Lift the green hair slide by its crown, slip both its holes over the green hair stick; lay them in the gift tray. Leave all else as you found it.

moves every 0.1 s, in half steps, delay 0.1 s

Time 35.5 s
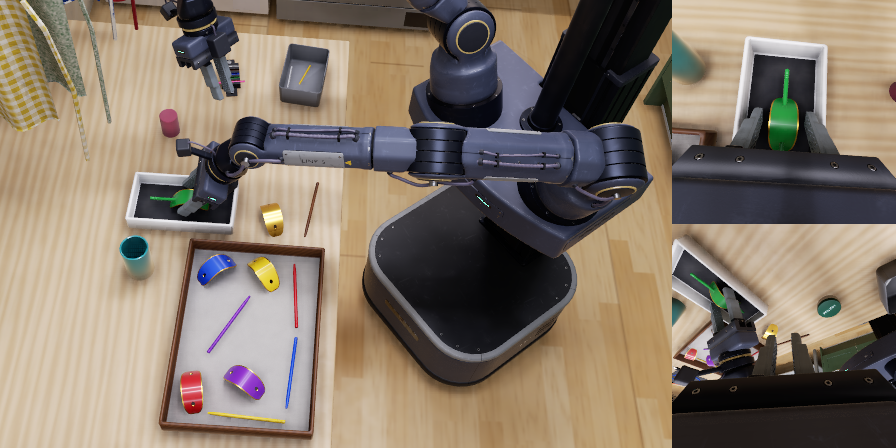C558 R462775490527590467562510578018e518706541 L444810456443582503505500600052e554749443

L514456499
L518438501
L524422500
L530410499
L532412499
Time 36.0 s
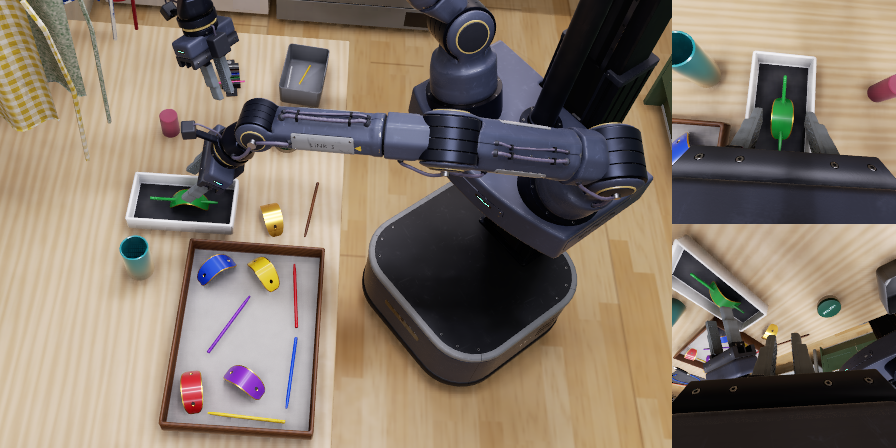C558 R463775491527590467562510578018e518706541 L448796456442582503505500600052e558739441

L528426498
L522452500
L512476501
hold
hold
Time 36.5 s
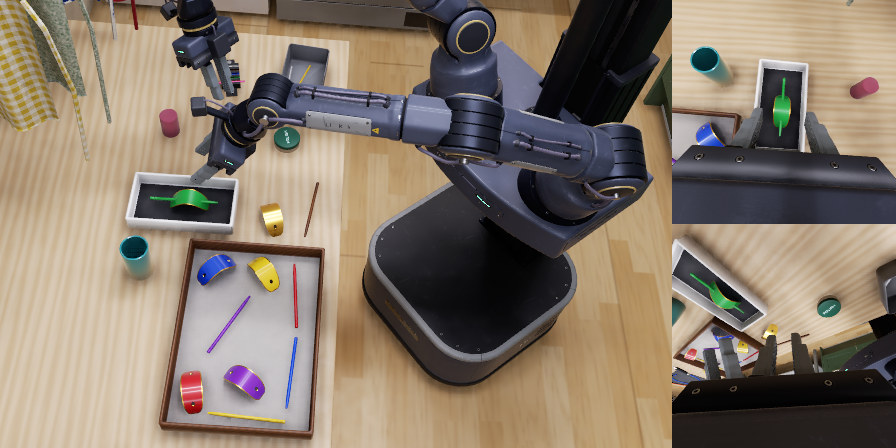C558 R463775491527590467562510578018e518706541 L453782455443582503505500600052e563727438

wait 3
L504496498
hold
hold
L504500498
hold
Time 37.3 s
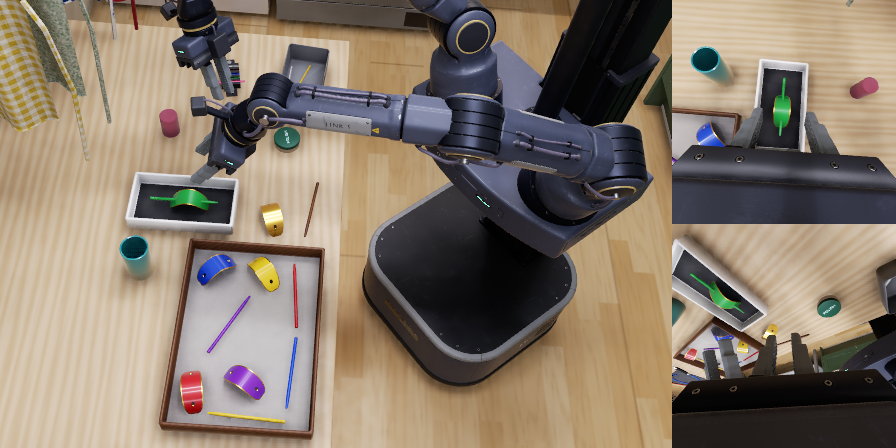C558 R463775490527590467562510578018e518706541 L453782455443582503505500600052e563727438

hold
hold
hold
hold
hold
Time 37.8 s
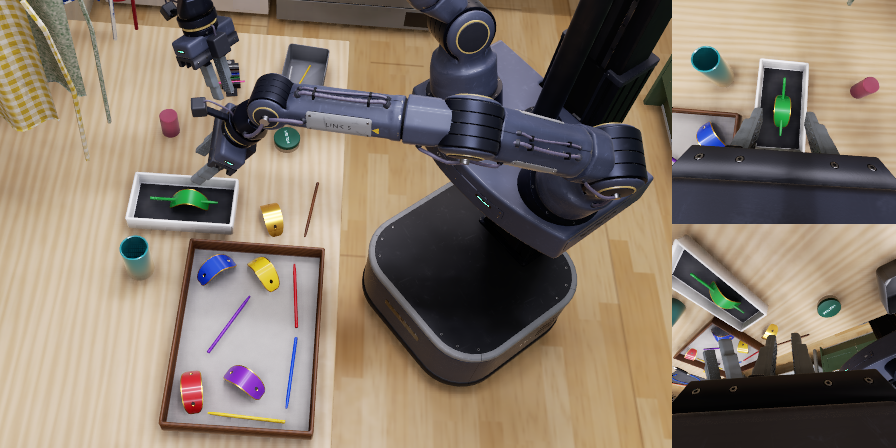C558 R462775491527590467562510578018e518706541 L453782455443582503505500600052e563727438

hold
hold
hold
hold
hold
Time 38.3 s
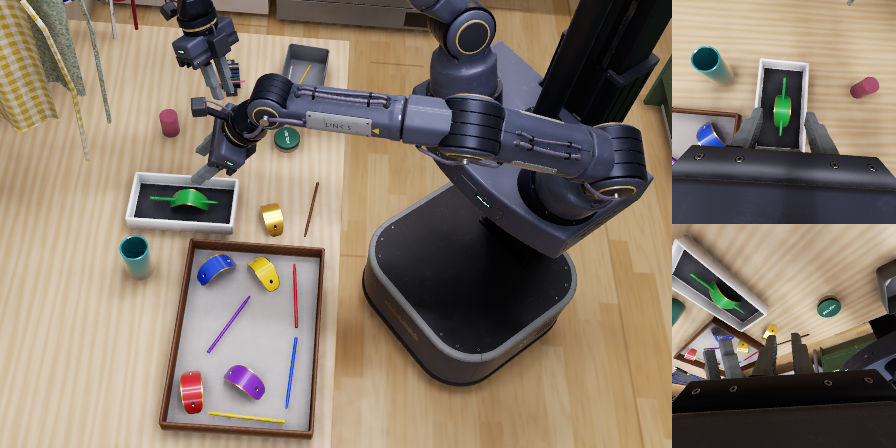C558 R462775491527590467562510578018e518706541 L453782455443582503505500600052e563727438

done
